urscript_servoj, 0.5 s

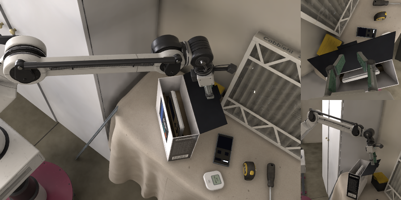R joints 43 44 97 -1 72 8, 683 -618 1230, 22 -23 -95, -78 -63 -3, 36. Torso joints 422. Camera 19 -809 2233, 42 29 -86, 61 -79 3
servoj([0.7532, 0.7722, 1.6941, -0.0181, 1.2546, 0.1457])
rq_move(182)
set_torso([0.422])

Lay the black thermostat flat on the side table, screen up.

servoj([0.7390, 0.7342, 1.7537, -0.0714, 1.4352, 0.9235])
